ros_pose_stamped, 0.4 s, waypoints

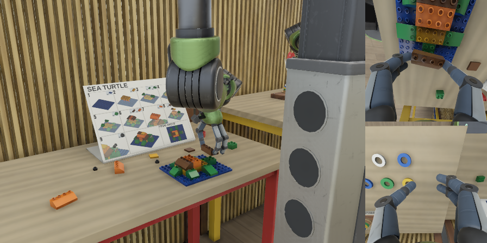R 511 -481 221, 0 0 -100, -30 95 1, 41, tips 0 -30 145, 12 29 147, -12 29 147. L 411 1 71, 0 -1 -100, 97 24 0, 63, tips 0 40 145, 12 -34 147, -12 -46 147. Base. Camera -451 475 438, 88 -38 -27, -40 -92 -1
right_pose: {position: {x: 0.5111, y: -0.4813, z: 0.2206}, orientation: {x: 0.151, y: -0.989, z: -0.003, w: 0.000}}
right_gripper: {position: 0.0412}
right_thumb: {thumb_x: 0.0000, thumb_y: -0.0295, thumb_z: 0.1452}
right_index: {index_x: 0.0115, index_y: 0.0285, index_z: 0.1469}
right_middle: {middle_x: -0.0115, middle_y: 0.0289, middle_z: 0.1465}
left_pose: {position: {x: 0.4110, y: 0.0013, z: 0.0715}, orientation: {x: 0.616, y: 0.788, z: -0.004, w: 0.002}}
left_gripper: {position: 0.0630}
left_thumb: {thumb_x: 0.0000, thumb_y: 0.0402, thumb_z: 0.1453}
left_index: {index_x: 0.0115, index_y: -0.0342, index_z: 0.1465}
left_middle: {middle_x: -0.0115, middle_y: -0.0456, middle_z: 0.1470}
base: {forward: 0.0000, left: 0.0000, turn_left: 0.000}

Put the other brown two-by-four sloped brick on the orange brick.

right_pose: {position: {x: 0.5110, y: -0.4810, z: 0.2207}, orientation: {x: 0.151, y: -0.989, z: -0.002, w: 0.000}}
right_gripper: {position: 0.0417}
right_thumb: {thumb_x: 0.0000, thumb_y: -0.0291, thumb_z: 0.1453}
right_index: {index_x: 0.0115, index_y: 0.0288, index_z: 0.1469}
right_middle: {middle_x: -0.0115, middle_y: 0.0287, middle_z: 0.1465}
left_pose: {position: {x: 0.4076, y: 0.0422, z: 0.0742}, orientation: {x: 0.573, y: 0.819, z: 0.000, w: 0.000}}
left_gripper: {position: 0.0480}
left_thumb: {thumb_x: 0.0000, thumb_y: 0.0293, thumb_z: 0.1438}
left_index: {index_x: 0.0115, index_y: -0.0168, index_z: 0.1424}
left_middle: {middle_x: -0.0115, middle_y: -0.0459, middle_z: 0.1470}
base: {forward: -0.0001, left: -0.0001, turn_left: 0.000}
